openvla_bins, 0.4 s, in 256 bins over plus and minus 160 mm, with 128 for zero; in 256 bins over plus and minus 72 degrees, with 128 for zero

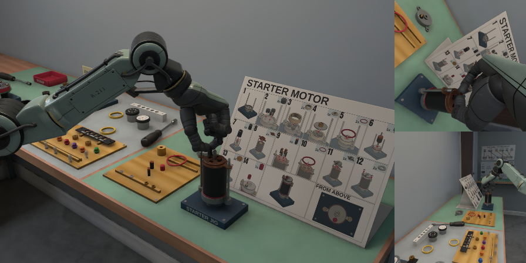R 33 45 914, 25 97 6, 67 -22 71, 0, tips 23 44 129, 25 68 131, 8 54 76, -14 51 68. Base. Camera 580, -1 -91 -42

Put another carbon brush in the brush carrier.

128 132 130 128 128 128 1 128 128 128 128 128 128 128 128 128 128 128 128 128 128 128
